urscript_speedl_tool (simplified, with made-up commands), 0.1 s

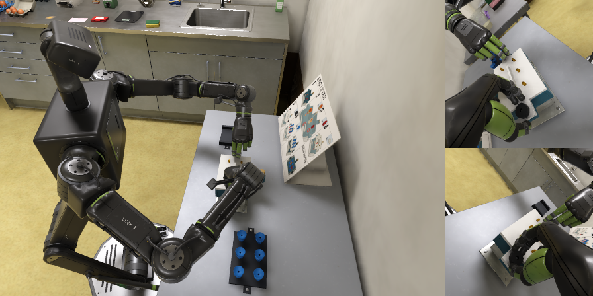R 38 818 620, 0 100 0, -25 0 97, 20, tips 15 30 124, 24 65 125, 6 65 125, -10 40 65, -21 40 58. L 65 819 824, 0 100 0, 12 0 99, 37, tips 15 -20 124, 24 -72 126, 7 -73 125, -10 -40 66, -21 -39 59. Base. Camera 938, 1 70 71, 100 -1 0

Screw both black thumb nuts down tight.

right: speedl(in_tool([-0.001, 0.006, -0.001, 0.00, 0.00, 1.40]), a=5)
right: rq_move(241)
right: set_thumb([0.002, 0.024, -0.007])
right: set_index([-0.005, -0.017, -0.002])
right: set_middle([0.000, -0.020, -0.009])
right: set_ring([0.000, -0.001, -0.016])
right: set_little([0.002, 0.000, -0.014])
left: speedl(in_tool([0.000, 0.000, 0.000, 0.00, 0.00, 0.00]), a=5)
left: rq_move(153)
left: set_thumb([0.000, 0.000, 0.000])
left: set_index([0.000, 0.000, 0.000])
left: set_middle([0.000, 0.000, 0.000])
left: set_ring([0.000, 0.000, 0.000])
left: set_little([0.000, 0.000, 0.000])
set_base([0.000, 0.000, 0.00])
